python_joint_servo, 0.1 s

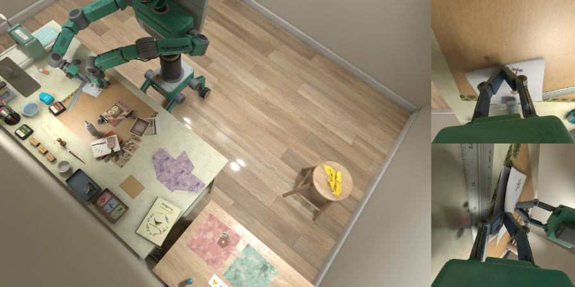R joints 74 30 107 64 -49 -80 -172, 587 -125 766, -27 81 -53, -17 50 85, 2. L joints 121 -11 41 68 -32 -57 -24, 560 -46 767, 3 -8 -100, 96 29 0, 0. Torso joints 111. Base. Camera 956 1031 2294, -35 -18 -92, -63 77 9
right.servo_j([1.295, 0.532, 1.870, 1.122, -0.855, -1.397, -2.999])
right.gripper.move(0.002)
left.servo_j([2.104, -0.194, 0.722, 1.184, -0.561, -0.996, -0.427])
left.gripper.move(0.000)
torso.move(0.111)
base.move(0.000, 0.000, 0.000)

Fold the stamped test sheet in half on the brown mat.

right.servo_j([1.295, 0.532, 1.870, 1.124, -0.855, -1.397, -3.000])
right.gripper.move(0.000)
left.servo_j([2.101, -0.194, 0.717, 1.191, -0.563, -0.984, -0.425])
